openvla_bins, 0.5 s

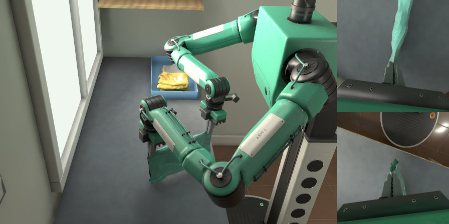R 165 73 1393, -7 79 61, 51 55 -65, 2. L -63 150 1269, -7 80 60, 52 54 -66, 2. Base. Camera 1782, 3 -83 -55

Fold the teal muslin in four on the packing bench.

104 127 173 123 130 125 1 104 127 172 123 129 126 0 128 128 128
